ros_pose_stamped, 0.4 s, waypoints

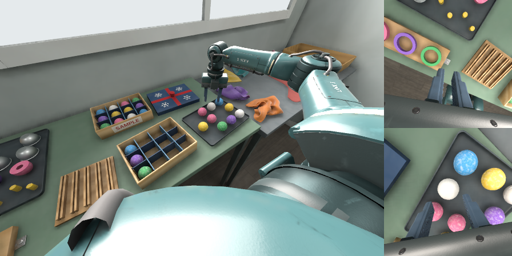R 514 -388 80, -1 0 -100, -56 -83 1, 52. L 370 379 224, 0 0 -100, 33 -94 0, 15. Base. Head -29 48. Camera 98 -39 455, 58 -33 -74, -49 -87 0
right_pose: {position: {x: 0.5144, y: -0.3880, z: 0.0797}, orientation: {x: 0.956, y: -0.293, z: -0.007, w: 0.002}}
right_gripper: {position: 0.0515}
left_pose: {position: {x: 0.3698, y: 0.3791, z: 0.2241}, orientation: {x: -0.986, y: -0.168, z: 0.001, w: 0.000}}
left_gripper: {position: 0.0147}
base: {forward: 0.0000, left: 0.0000, turn_left: 0.000}
head: {pan: -0.514, tilt: 0.837}

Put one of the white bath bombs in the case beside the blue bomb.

right_pose: {position: {x: 0.5183, y: -0.3956, z: 0.0798}, orientation: {x: 0.956, y: -0.292, z: 0.002, w: 0.005}}
right_gripper: {position: 0.0508}
left_pose: {position: {x: 0.3700, y: 0.3791, z: 0.2239}, orientation: {x: -0.986, y: -0.168, z: 0.001, w: 0.000}}
base: {forward: -0.0002, left: 0.0004, turn_left: 0.000}
head: {pan: -0.512, tilt: 0.837}
